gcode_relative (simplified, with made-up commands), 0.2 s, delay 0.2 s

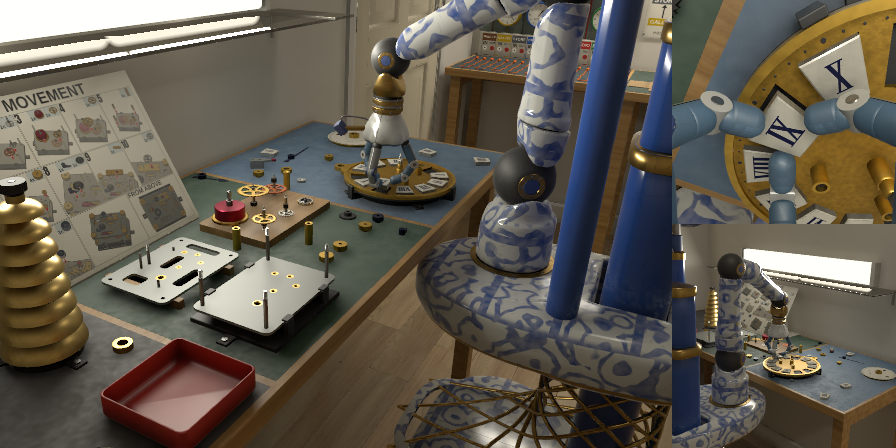R 334 20 820, 1 1 -100, 0 -100 -1, 28, tips 0 -21 132, 20 10 132, -20 10 132. Base. Camera -137 1118 1269, 42 -81 -41, -88 -47 2

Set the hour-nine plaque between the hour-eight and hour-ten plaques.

G91 G1 X0.0 Y0.0 Z-2.8 A0.0 B0.0 C0.0 S13.5
